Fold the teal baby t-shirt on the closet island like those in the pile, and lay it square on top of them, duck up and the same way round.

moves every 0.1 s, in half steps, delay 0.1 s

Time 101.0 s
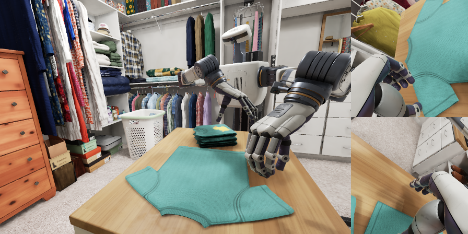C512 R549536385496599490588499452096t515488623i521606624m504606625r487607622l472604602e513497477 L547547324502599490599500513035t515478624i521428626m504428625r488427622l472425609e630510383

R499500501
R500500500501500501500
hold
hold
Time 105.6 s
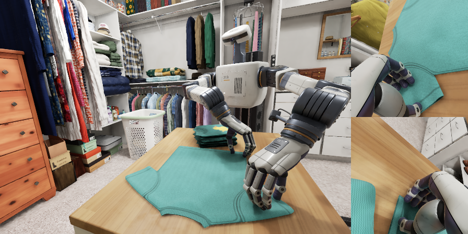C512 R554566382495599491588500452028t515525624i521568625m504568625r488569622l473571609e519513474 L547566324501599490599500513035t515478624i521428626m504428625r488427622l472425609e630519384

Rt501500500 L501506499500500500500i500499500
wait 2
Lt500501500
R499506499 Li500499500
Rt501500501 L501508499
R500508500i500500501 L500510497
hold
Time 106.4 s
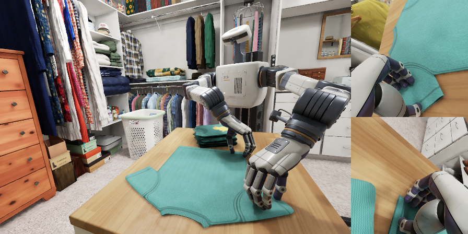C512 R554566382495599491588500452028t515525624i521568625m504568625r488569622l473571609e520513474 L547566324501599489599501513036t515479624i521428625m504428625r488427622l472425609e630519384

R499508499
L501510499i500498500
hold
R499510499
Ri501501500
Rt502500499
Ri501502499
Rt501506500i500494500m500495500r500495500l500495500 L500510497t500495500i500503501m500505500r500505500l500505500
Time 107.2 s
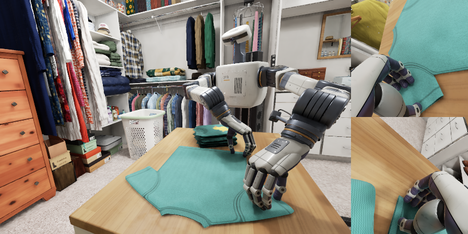C512 R554566382495599490588500452028t515525624i521568626m504568625r488569622l473571609e520513474 L547566324501599489599501513036t515479624i521428625m504428625r488427622l472425609e630519384

R497508500t500504500i500495500 L497510497
R494508503t500504500i500496500m500495500r500495500l500495500 L494510497i500504500m500505500r500505500l500505500
R491510503t500505500i500494500m500495500r500495500l500495500 L494512497t500496500i500506500m500505500r500505500l500505500
R491510503i500494500m500495500r500495500l500495500 L494512497t500496500i500505500m500505500r500505500l500505500
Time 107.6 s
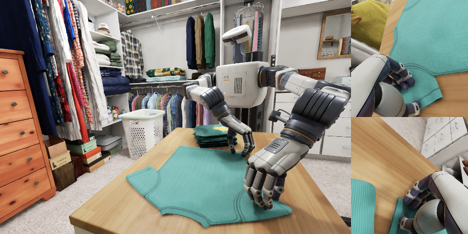C512 R553566382495599490588500452020t515529624i521564625m504563625r488564622l473566609e519513475 L546566324500599489599501513027t515474624i521432625m504433625r488432622l472431609e629519384

R491508503t500504500m500495500r500495500l500495500 Lt500496500i500504500m500505500r500505500l500505500
R491510503t500505500i500492499m500495500r500495500l500495500 L494512497t500495500i500505500m500505500r500505500l500505500
R490510501t501505500i500493500m500495500r500495500l500495500 L494512497t500496500i500505500m500505500r500505500l500505500
R491510503t501504500i500494500m500495500r500495500l500495500 L494512497t500495500i500505500m500505500r500505500l500505500
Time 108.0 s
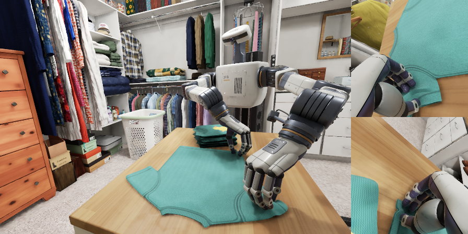C512 R552566382495599490588500452010t514534624i521559626m504558625r488558622l473560609e518513475 L545566323500599489599501513018t515471624i521436625m504439625r488438622l472436609e628519384

R491510503t500505500i500494500m500495500r500494500l500495500 L497512497t501495500i500505500m500505500r500505500l500505500
R491510503t500505500i500492499m500495500r500494500l500495500 L496512496t500495500i500505500m500505500r500505500l500505500
Rt500506500i500492498m500495500r500494500l500495500 L494512497t500495500i500505500m500506500r500505500l500505500
Rt501507500m500494500r500495500l500495500 Lt500494500i500505500m500506500r500506500l501505500
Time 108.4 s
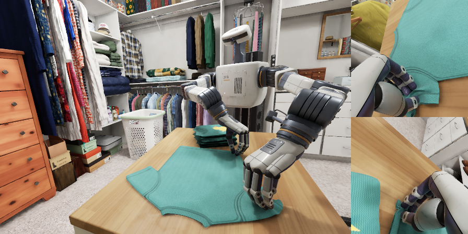C512 R551566383495599490588500452000t514538625i522553626m504552626r488551622l473553609e517514476 L544566323500599489599501513006t515465625i521443625m504445626r488445622l472443609e626519385

Rt501508498i499494498m500497498 Lt501494500i500505500m500506500r500506500l501505500
Rt503526489i498484493m501491495 L500512497t501493499i500505500m500506499r500506500l500505500
R496510498t506541477i496475488m501487492 Lt501491499i500506499l500504500
Rt508547470i494472485m501484491 Lt501496499i500507499
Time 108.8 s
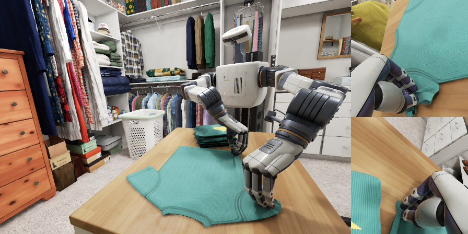C512 R551566383495599490588500452000t514539625i523552626m504552626r487547622l473549609e517513476 L543565323500599489599501513001t514463626i521446626m504449627r487451622l472449609e626519385

R499508499t508544472i492477488 L501512499t502481494i500509497m501507497
Ri494476486 Lt504465484i498518492m501512494
Ri495475486 Lt507451471i497524487m502516491
Lt507450470i496525487
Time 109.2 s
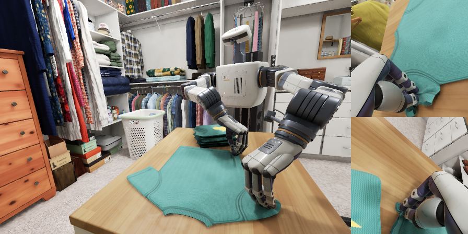C512 R551566383495599490588500452000t512543624i523549625m505552627r487547622l473549609e517513476 L543566323501599489599501513000t514463626i522450626m504450627r488453622l472451609e625519385

Lm503513492
Li496526486
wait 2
R499504499500500497500 L500502497t507452471
R499500499502500496500 L499492499500502497500
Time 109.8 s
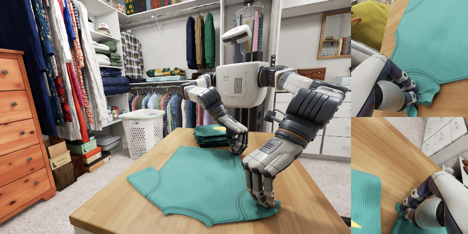C512 R551566383495599490588500452000t512543624i522549625m505552627r487547622l473549609e517513476 L543565323501599489599501513000t515461625i522449626m504452626r488453622l472451609e626519385

R497498500502500496500 L494482500499502496500
R497494500500498497500 L493474501497504497500
R496492501497498497500 L493472504497504497500
R496492501499498496500 L490472504497504497500
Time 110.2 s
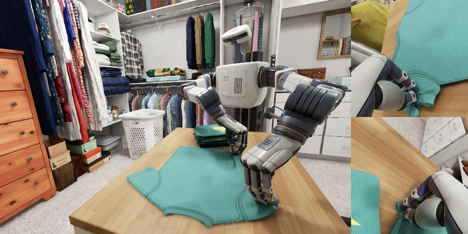C512 R550565383497599490588498453000t512543624i522549625m505552627r487547622l473549609e516514476 L543562323503599488599499511000t515460625i522448626m504452626r488453622l472451609e624516384

R496494501499498496500 L486476505497502497500
R496492501497498494500 L484476507497502497500
R494492503497498494500 L483478508496504496500
R493492504497498494500 L481478509496506496500
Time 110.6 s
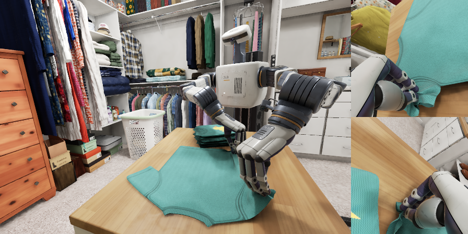C512 R550564383500599489589495454000t512543624i522549625m505552627r487547622l473549609e515514477 L540558324504599487600497509000t515460625i522448626m504452626r488453622l472451609e623514384

R493494504499498496500 L479480509494504497500
R491496503497498494500e490494507 L479482506494504497500
R493496501497498494500e491492505 L477484508496504496500
R491496503497498494500e491494503 L474484511496506496500
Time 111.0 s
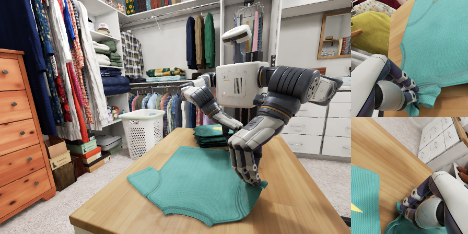C512 R548562384504599487589490455000t512543624i522549625m505552627r488547622l473549609e513514478 L536553326506598483600495506000t515460625i522448626m504452626r488453622l472451609e618511385

R490496504499498493500 L473486512
R490496504499498493500 L473488512494504497500
R490496504499498493500 L473492512494504497500
R493496504497498494500 L471492513493506496500
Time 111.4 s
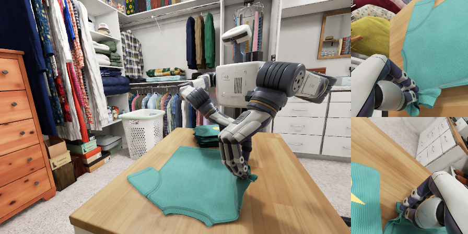C512 R547561384508599486589486457000t512543624i522549625m505552627r488547622l473549609e512514479 L532551327508598481600493504000t515460625i522448626m504452626r488453622l472451609e615510385

R490498504496498493500 L470494512496506496500
R491498503496496493500 L470496512496506496500
R490500504499496493500 L470500512494504497500
R491500503499498493500e496498504 L473500512494504497500
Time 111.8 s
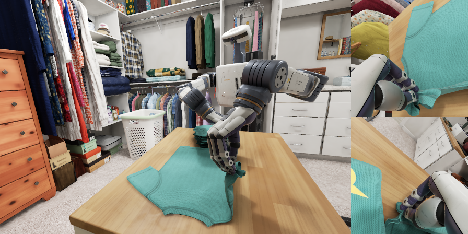C512 R545561385513598484589481459000t512543624i522549625m505552627r488547622l473549609e511516480 L526549330510597477599490500000t515460625i522448626m504452626r488453622l472451609e610509387

R494500503 L483500508
R496500501499500499500 L494498503499502499500
L500500500
hold
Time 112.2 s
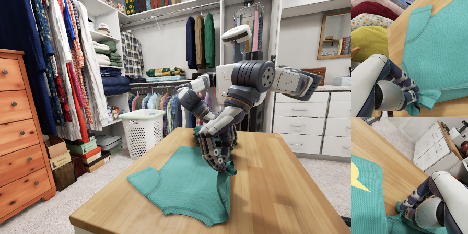C512 R544561385516597484589478459000t512543624i522549625m505552627r488547622l473549609e510515481 L522549331511596474599488498000t515460625i522448626m504452626r488453622l472451609e607508388

hold
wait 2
R497496503499498499500 L487496507497502500500
R494494505497496497500 L476494512496502498500
R490494507497496494500 L468496516494504497500
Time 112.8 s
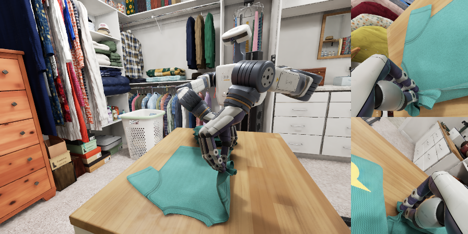C512 R544560385517597483589478460000t512543624i522549625m505552627r488547622l473549609e510516481 L521549332511596473599488497000t515460625i522448626m504452626r488453622l472451609e605508388

R490500504499498493500 L471502513493504496500
R491502503499498493500e497498503 L474510511493504496500
R493504501497498494500e496496501 L476512509494504497500
R491502503497498494500 L476514509496504498500
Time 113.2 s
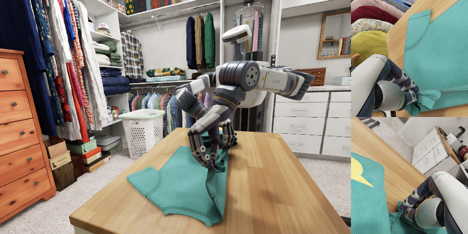C512 R543560386521596482589474462000t512543624i522549625m505552627r488547622l473549609e509516481 L516549334512594469599486496000t515460625i522448626m504452626r488453622l472451609e601507390

R490504504497498494500 L476514509496504498500
R493504504499498493500 L479516509494504497500
R494506503497498494500 L480518508494504497500
R494506503499498496500 L483520508494504497500
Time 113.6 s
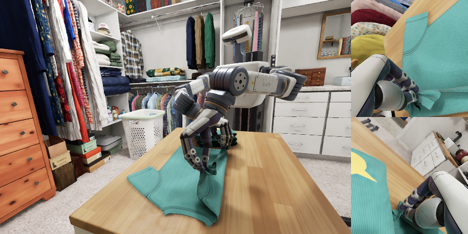C512 R541560387525595481588470464000t512543624i522549625m505552627r488547622l473549609e509517482 L512552336513593466599484494000t515460625i522448626m504452626r488453622l472451609e597508392

R493506501499498496500 L483522508496504498500
R493506501499498496500 L487522507496504498500
R496506501499498496500 L489522505
R499506501499498496500 L490522504496502498500
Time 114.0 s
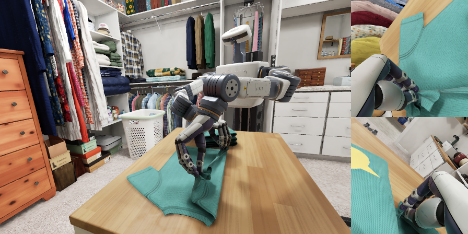C512 R540562387529594480588466466000t512543624i522549625m505552627r488547622l473549609e509519482 L508557337513592463598482491000t515460625i522448626m504452626r488453622l472451609e593510394

R499506501499498496500 L491522503496502498500
R499506501499498496500 L494524503
R499506501 L496524501499502499500
R500504500
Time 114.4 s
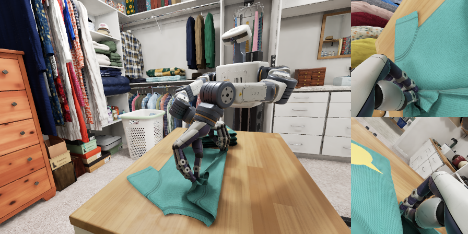C512 R540563387531593480587463467000t512543624i522549625m505552627r488547622l473549609e510520482 L507561338514591461598481491000t515460625i522448626m504452626r488453622l472451609e592512395

hold
L500500500
hold
hold
hold
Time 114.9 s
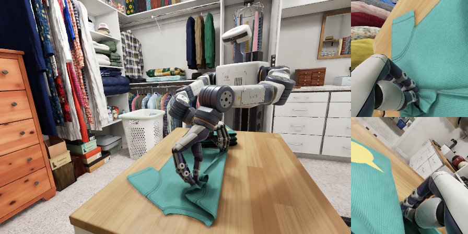C512 R540563387532593480587463467000t512543624i522549625m505552627r488547622l473549609e510520482 L506562338514591460598481490000t515460625i522448626m504452626r488453622l472451609e591512396

R499500501 L500498500
R496498501t508535480i496480490m500488493r500503500l499503500 L499498501t505460478i497521490m501509494r500497500l499497501
R496498501t505512493i498498497m499501496r500507499l498509501 L496496501t502485492i499503497m500494498r499488501l498488501
R496496501t503488500i499514501m499513500r499518500l499516501 L494498503t500511499i499486500m501482500r499479500l499481501
R496496501t503481501i500518500m499516500r500521501l500517500 L493496501t500519499i499482499m501479500r500477501l501481500
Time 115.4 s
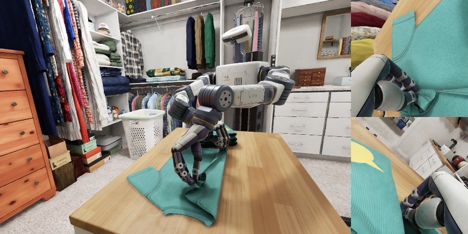C512 R539563388532593480587463467000t511544622i522553625m505557625r487554621l471557610e510520482 L506562338514591460598481490000t515458623i522444626m503445625r487442622l471441610e590512396

R494496503t504478502i499519499m499515499r500514500l501511499 Lt500524501i499481499m502481500r501487499l501488499
R496498501t502487501i499511499m500506499r501507500l501507499 L494496503t500514500i500490499m501491499r501494499l501493499
R494496503t500496500i499503500 L494496503t500504500i500498500m500497500l501496499
R493490501501502501500t500501500r500501500 L493492504500500503500
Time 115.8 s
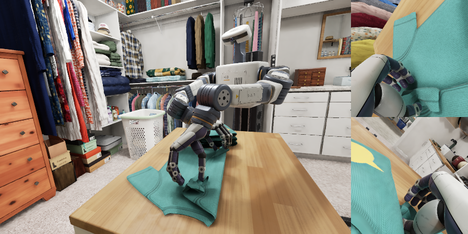C512 R538562388532593480587463467031t516524624i521571625m504570625r488568622l472569609e510520482 L505561338514591460598481490037t515479624i521427625m505428625r488429622l472428610e590511397

R490482504503504503500i500498500m500499500l500501500 L493486504
R487476504503504506500 L491482505501500504500
R486472505504504507500i500499500 L490476507503500506500
R486470505503506509500 L488474508504500507500e504486496
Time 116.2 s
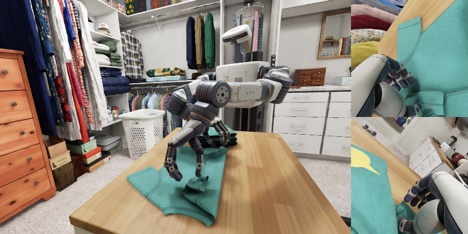C512 R536559389529594480587466465029t515525624i521569625m504569625r487569622l472570609e507518483 L503558339512591461598483490035t515478624i521428626m504428625r488428621l473426609e589510397

R489470505504510510500 L491472508504498507500
R489468505505512511500 L491470508505498509500
R489468505507512513500e478464512 L493470513508496509500
R489466503505512511500e481460509 L494468511508496509500
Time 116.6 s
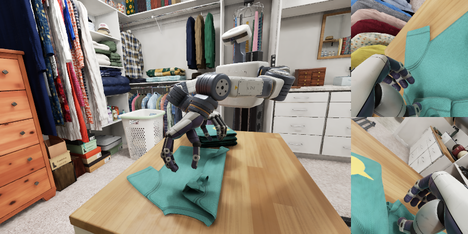C512 R533553390521596482587473458028t515525624i521568625m504568625r487569622l472571609e503513486 L501553341507593464599489491035t515478624i521428626m504428625r488428621l473426609e590508396

R489468503504512513500 L495470515508496509500
R490470501504512513500 L497470517507496507500
R493472501504512513500 L497472517507496507500
R494474500505512511500 L500472514507496507500
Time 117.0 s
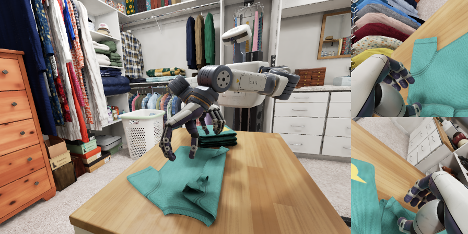C512 R531547390511598484585482450028t515525624i521568625m504568625r487569622l472571609e500506488 L500547344503595469600494493035t515478624i521428626m504428625r488428621l473426609e593507394

R494478500505510511500 L501474516507498507500
R496480498504510510500 L502478514505498506500
R496484498504508507500 L503482511504498504500
L501490507504498502500
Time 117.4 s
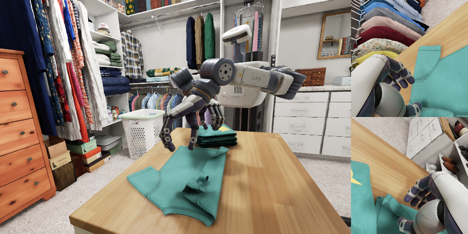C512 R530542390503599486582490444028t515525624i521568625m504568625r487569622l472571609e499500488 L500542347499596473600499495035t515478624i521428626m504428625r488428621l473426609e596507392

hold
R500500500
hold
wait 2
R509502497500500503500 L506500495498502504500t500506500i500494500m500494500r500494500l500494500
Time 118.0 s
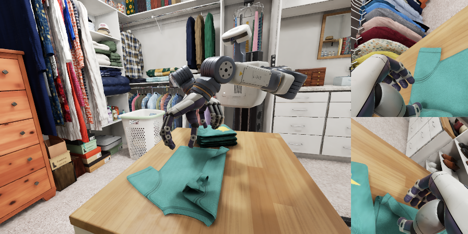C512 R529542390502599487582491443028t515525624i521568625m504568625r487569622l472571609e499498488 L500541348499597474600500495035t515478624i521428626m504428625r488428621l473426609e597506392

R517504492503498506500 L513502488500502508500t500508500i500492500m500492500r500492500l500492500
R527508488504496507500 L522504482503502511500t500507500
R532510487505496509500 L523506481503502511500
R532512487505496509500 L523508481501504513500
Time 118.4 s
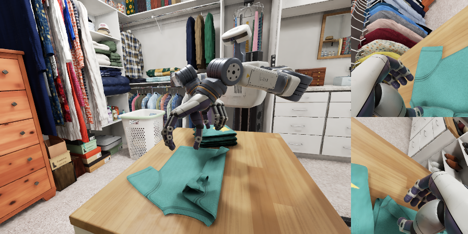C512 R533543389499599489583495444028t515525624i521568625m504568625r487569622l472571609e501498486 L503542345494597475600505494049t515485624i521421626m504421625r488421621l473419609e601508390

R530514488507494510500e535486473 L523510481501504516500
R530516488507494510500 L525514479502504517500
R532518487508494512500 L525518477502504517500
R527520488507494510500 L522520479501504518500
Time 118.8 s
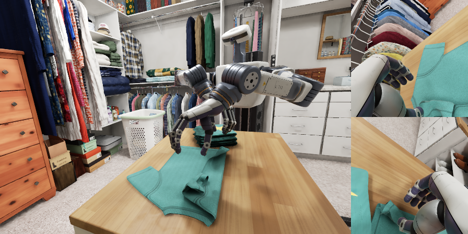C512 R538545386492599493585503447028t515525624i521568625m504568625r487569622l472571609e508496481 L507544342483596476598515492050t515486624i521421626m504420625r488420621l473418609e608513388

R523524489508494512500 L520522481501506518500e537526495
R519526493507496510500 L519524485502506520500
R519526493507496510500 L517524486504504518500
R511526495 L514528489502502514500
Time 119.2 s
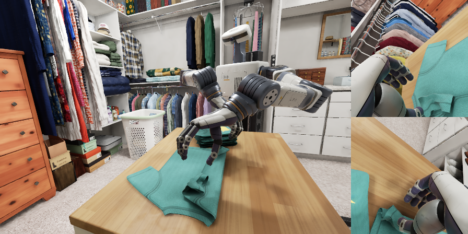C512 R543551385485599498586512451028t515525624i521568625m504568625r487569622l472571609e517497475 L511549338469592478595529488050t515486624i521421626m504420625r488420621l473418609e616520387

R509528497503498503500 L509526489501502510500
R504530499 L507530490
R504530499 L504532493
R503530497 L504534496
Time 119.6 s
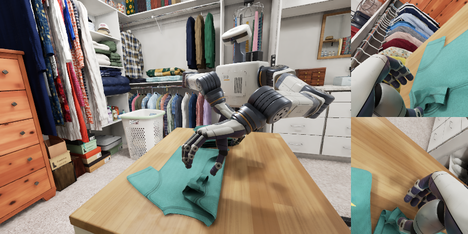C512 R544556384483599499586514451028t515525624i521568625m504568625r487569622l472571609e519499474 L512553336465591479593533488050t515486624i521421626m504420625r488420621l473418609e618523387

R503530497 L503532497
R501526499 L503528497
R500520500e498520504 L499526499
R494514503 L493516501
